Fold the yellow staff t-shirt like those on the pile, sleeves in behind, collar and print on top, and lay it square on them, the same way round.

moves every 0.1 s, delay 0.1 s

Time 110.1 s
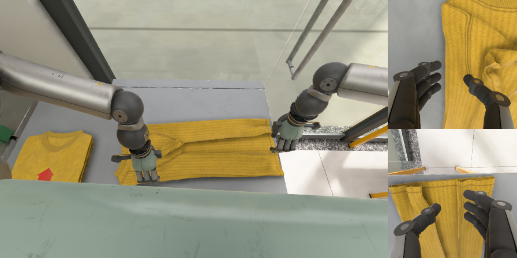C562 R581657320500600493505493400040t500470645i523528647m500528647r477528647e633554284 L461657293500599486493514599040t500529645i523472647m500472647r477472647e396558317 E503562

hold
R498499499 B500500499
R496499500 B500500497
R495499502500499500500 B500499495
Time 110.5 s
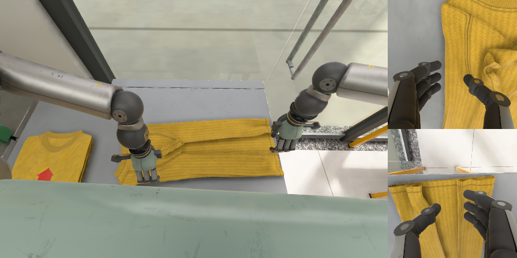C562 R581657320500600493505493400040t500470645i523528647m500528647r477528647e632554285 L461657293500599486493514599040t500529645i523472647m500472647r477472647e396558317 E503562

R495499503500498500500 B500499494
R494499504 B500499492
R492499505501498500500 B499499490
R489499506501497500500 B499499488
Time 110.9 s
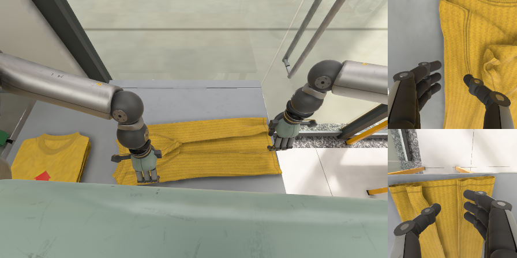C562 R578657322500600493508493401040t500470645i523528647m500528647r477528647e630554287 L461657293500599486493514599040t500529645i523472647m500472647r477472647e396558316 E503562

R488499507500497500500 B500499487
R487499508500497500500 B500499485
R486500509500497500500 B499498484
R485500508500497500500 B499498482
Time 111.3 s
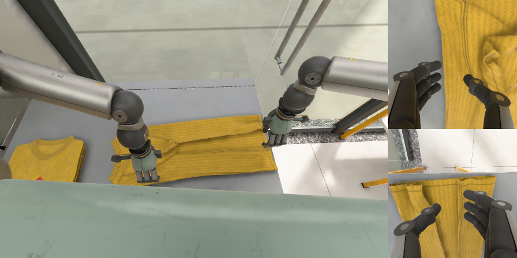C562 R573657326500600493512493401040t500470645i523528647m500528647r477528647e627554292 L461657293500599486493514599040t500529645i523472647m500472647r477472647e396558316 E503562

R484499508500496500500e485498517 B499498481
R484499509500496500500 B499498480
R482499510500496500500 B499498480
R481499510501496500500 B500498479
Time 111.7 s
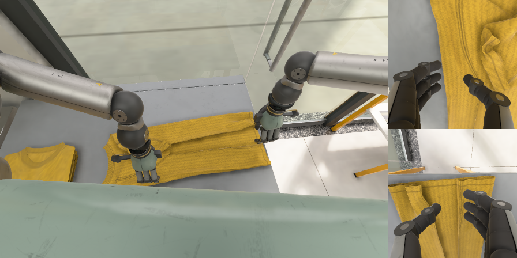C562 R566657330501600492518492402040t500470645i523528647m500528647r477528647e621554299 L461657293500599486493514599040t500529645i523472647m500472647r477472647e395558316 E503562

R479499510501495500500 B500498477
R479499510500495500500 B499498477
R479499509500495500500 B499498476
R479499508500495500500 B499498476
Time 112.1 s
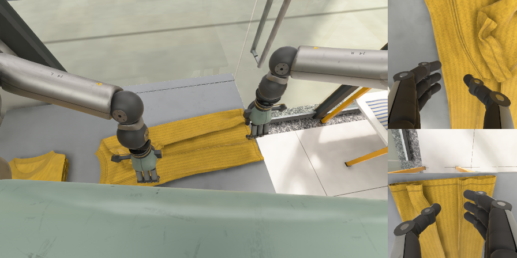C562 R557657335501600493525493403040t500470645i523528647m500528647r477528647e613555306 L461657293500599486493514599040t500529645i523472647m500472647r477472647e395558316 E503562

R478499509500495500500 B499498476
R477499509500495500500 B499498476
R477499508500495500500 B499497476
R478499507501496500500 B499497477
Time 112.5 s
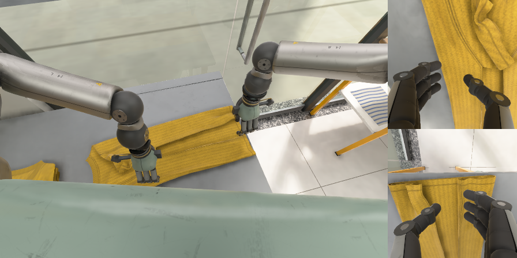C562 R547657340502600493533492406040t500470645i523528647m500528647r477528647e603555312 L461657293500599486493514599040t500529645i523472647m500472647r477472647e397558317 E503562

R479499507501496500500 B499498477
R480499506500495500500 B500498477
R480499506500495500500 B500498479
R481500505500496500500 B499498480
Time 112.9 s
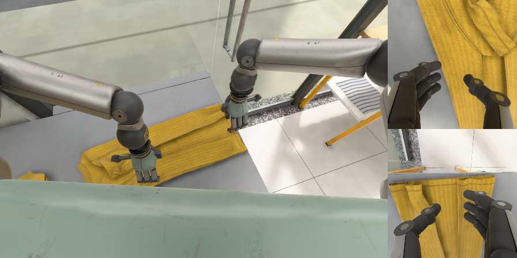C562 R539657343503600493539493408040t500470645i523528647m500528647r477528647e595556317 L461657293500599486493514599040t500529645i523472647m500472647r477472647e396558316 E503562

R481500504500496500500 B499498480
R482499503500496501500 B499498481
R484498503501497501500e484497506 B499499483
R485499503501497500500 B499499484
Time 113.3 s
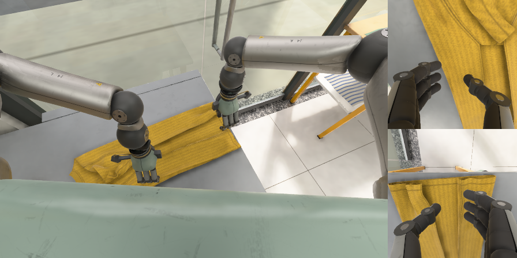C562 R530657345503600493544493411040t500470645i523528647m500528647r477528647e588556319 L461657293500599486493514599040t500529645i523472647m500472647r477472647e396558316 E503562

R486499503500497500500 B500499485
R487500502500497500500 B500498487
R489499502500498500500 B500499488
R492499500500498500500 B500499490
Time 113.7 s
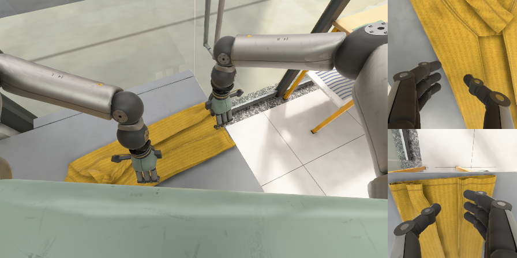C562 R524657347503600493548493413040t500470645i523528647m500528647r477528647e581556321 L461657293500599486493514599040t500529645i523472647m500472647r477472647e397559316 E503562

R493499500 B500499492
R494499500 B500499494
R496499500500499500500 B500500496
hold
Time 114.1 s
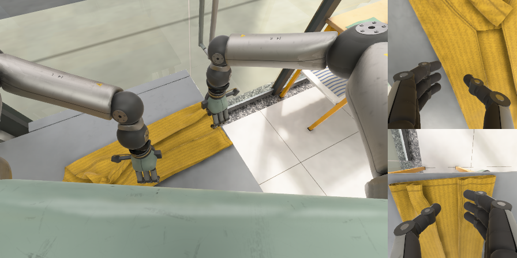C562 R521657347504600493550493413040t500470645i523528647m500528647r477528647e579556322 L461657293500599486493514599040t500529645i523472647m500472647r477472647e396559316 E503562

hold
hold
R501499498500501500500t500499500i500501500m500501500r500502500 L501499500t500502500i500498500m500498500r500498500
R501499498500502500500e499496500 L503499502500501500500t500501500i500499500m500499500r500499500
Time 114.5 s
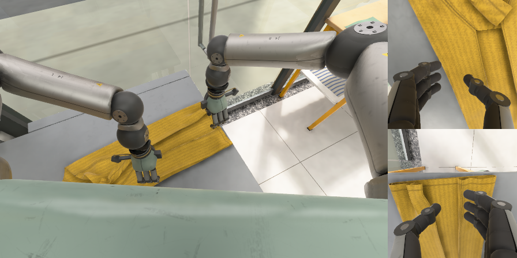C562 R521657347504600493550492414040t500470645i523528647m500528647r477528647e578556322 L462657293500599486493514599040t500530645i523472647m500472647r477472647e397559316 E503562

R501500497500503500500t500497500i500503500m500503500r500503500e499493500 L504498505500503500500t500503500i500497500m500497500r500497500
R501500497501505500500t500499500i500501500m500501500r500501500e500494500 L505498508501504500500t500501500i500499500m500499500r500499500
R501499496501506500500t500497500i500503500m500503500r500503500 L507498510501505500500t500504500i500497500m500497500r500497500
R502499496500508500500t500499500i500501500m500501500r500501500e501497500 L509497512501506499500t500501500i500499500m500499500r500499500
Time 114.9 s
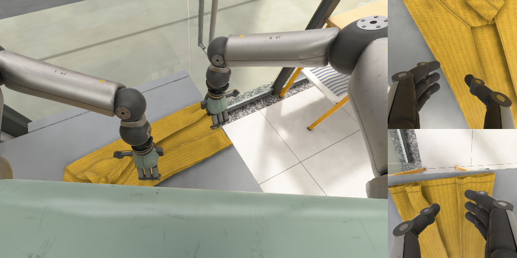C562 R521657346503600494544493410044t500468645i523530647m500530647r477531647e579554322 L464656296499599486499513599044t500532645i523470647m500470647r477470647e399558318 E503562

R502500494500509500500t500496500i500504500m500504500r500503500e501498500 L510496515501506499500t500504500i500496500m500496500r500496500
R502500494500511500500t500498500i500501500m500501500r500501500e503500499 L510496518501507500500t500501500i500499500m500499500r500499500
R503500494501512500500t500496500i500504500m500504500r500504500e505504499 L511497519501508500500t500504500i500496500m500496500r500496500
R503501493501512500500t500499500i500501500m500501500r500501500e505506499 L512497520501509499500t500501500i500499500m500499500r500499500
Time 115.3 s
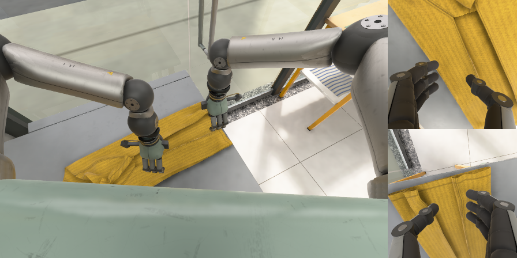C562 R522657344502600494529494404049t500466645i523533647m500533647r477533647e580553321 L468655304498599488510512599049t500534645i523467647m500467647r477467647e403556321 E503562

R503500493500513500500t500496500i500504500m500504500r500504500 L514496522501510499500t500505500i500496500m500496500r500496500
R503500492500515500500 L514496524502511499500
R503500491501516500500i500503500 L515497525502511499500i500497500
R503500492501516500500t500498500 L515497526502511500500
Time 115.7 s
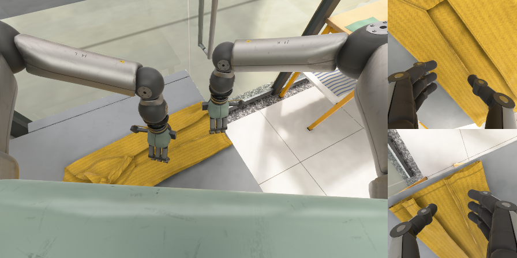C562 R523658342501600494510494401055t500463645i523536647m500536647r477536647e583555321 L473654313498599489524511597056t500538645i523464647m500464647r477464647e407554323 E503562

R503501491501516500500 L516497526502511500500
R503501492501516499500 L516498527501512499500
R503500492501516499500e503499499 L516499528501512499500
R502500491500517500500e502494500 L515499529502512499500
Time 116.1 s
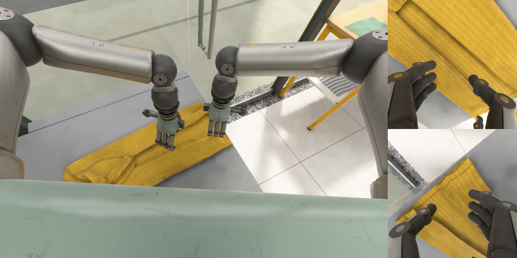C562 R524659338501600496482496402057t500462645i523537647m500536647r477537647e587557319 L481654328497600491543509590057t500539645i523463647m500464647r477464647e417552326 E503562

R502500491501517500500e504497499 L515500528502512499500
R503500491501517500500e506501498 L516501528502512499500
R504500491501517500500 L516502528502512499500
R503500491500517500500 L516502528502512499500
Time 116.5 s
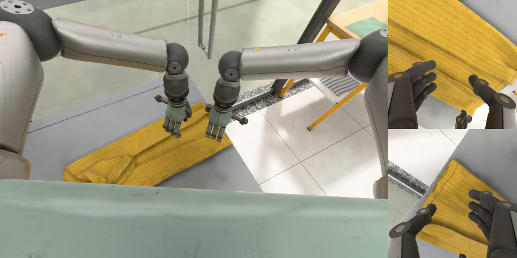C562 R525659334500600497457497410057t500462645i523537647m500536647r477537647e589556318 L487654340498600494559506581057t500539645i523463647m500464647r477464647e426551328 E503562

R502501491500517500500 L515503527502512499500
R503501492501516499500 L514503526502511499500
R503500492501515499500 L513503525502511499500
R501500492501514500500 L513504524502511499500
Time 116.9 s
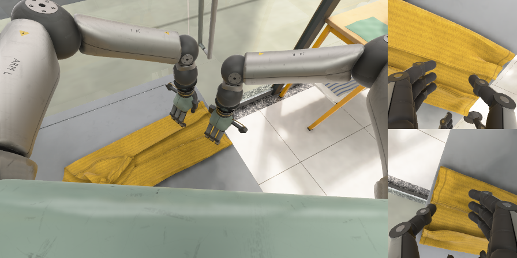C562 R527659331500600498436499423057t500462645i523537647m500536647r477537647e592559317 L494656352498600496572504569057t500539645i523463647m500464647r477464647e435551330 E503562

R501500492500514500500 L513504522502510499500
R502500493500514500500e501496500 L512504521502509500500
R502500494501512500500e501490501 L511503520502508500500
R501500494501511500500e499494501 L510503518501508499500
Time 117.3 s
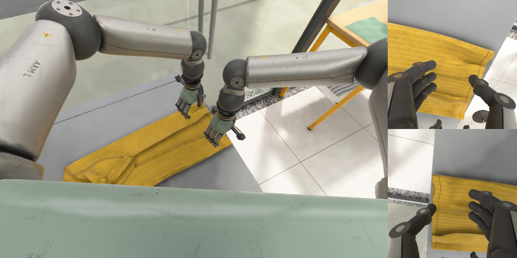C562 R527660329500600499423499436057t500462645i523537647m500536647r477537647e593559317 L499658361499600498580502560057t500539645i523463647m500464647r477464647e442551330 E503562

R501500494500510500500 L508503515501507499500
R501499495500508500500 L507502513502506500500
R501500496500507500500 L506502511501505500500
R500500496501506500500 L505501509501504499500
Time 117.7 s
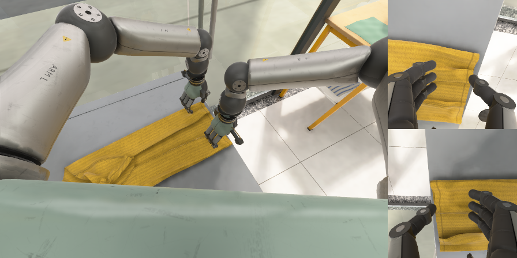C562 R528660327500600500415499447057t500462645i523537647m500536647r477537647e593557316 L503659368499600499586501551057t500539645i523463647m500464647r477464647e450553329 E503562

R500499497 L503500505501503499500
R500499498500502499500 L501500502
hold
R499499499500500500500 L499499500
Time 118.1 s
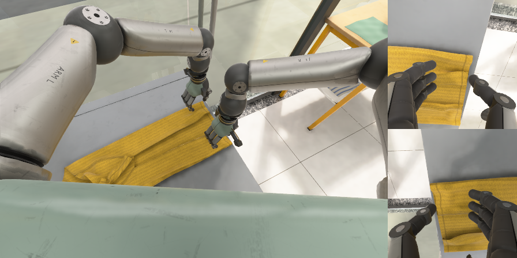C562 R528660326500600500412500452057t500462645i523537647m500536647r477537647e594558316 L504660371500600500588500548057t500539645i523463647m500464647r477464647e453553329 E503562

hold
hold
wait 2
R499501499 L499501498
R499503499 L499503498
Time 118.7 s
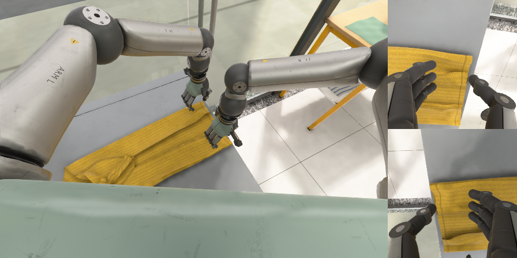C562 R528660326500600500412500452057t500462645i523537647m500536647r477537647e594558316 L504660371500600500588500548057t500539645i523463647m500464647r477464647e453553329 E503562

R500506499 L499505498500500501500
R500508499500500501500 L499507499
R500510499 L499510498
R500512499 L498511498499500501500
